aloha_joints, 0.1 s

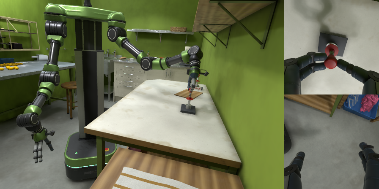R joints 10 24 45 13 -95 -6, 563 -246 585, 29 20 -94, 95 -21 24, 126, tips 0 -75 146, 12 74 147, -12 74 147. L joints 40 53 60 36 -95 122, 641 613 981, -2 1 -100, 89 -45 -2, 19, tips 0 19 128, 12 -18 130, -12 -18 130. Torso joints 557. Base. Camera 1463 40 1236, -91 28 -30, 28 96 7
[0.702, 0.931, 1.053, 0.621, -1.655, 2.133, 0.15, 0.000, 0.019, 0.128, 0.012, -0.018, 0.130, -0.012, -0.018, 0.130, 0.175, 0.415, 0.788, 0.221, -1.659, -0.108, 1.00, 0.000, -0.075, 0.146, 0.012, 0.074, 0.147, -0.012, 0.074, 0.147, 0.557, 0.000, 0.000, 0.000]

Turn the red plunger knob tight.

[0.712, 1.031, 0.854, 0.720, -1.817, 1.763, 0.13, 0.000, 0.018, 0.127, 0.012, -0.017, 0.129, -0.012, -0.017, 0.129, 0.175, 0.415, 0.790, 0.221, -1.660, -0.108, 1.00, 0.000, -0.075, 0.146, 0.012, 0.074, 0.147, -0.012, 0.074, 0.147, 0.557, 0.000, 0.000, 0.000]
